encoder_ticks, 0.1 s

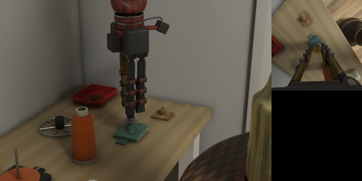R joints 28 22 35 88 0 33 -95, 532 -267 83, 1 0 -100, -92 39 -1, 33. Torso joints 261. Base. Camera -81 457 496, 59 -71 -38, -78 -63 -1
2369,2301,2452,3052,2050,2428,965,33,261,0,0,2048

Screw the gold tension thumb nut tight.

2369,2301,2452,3052,2053,2429,735,0,261,0,0,2048
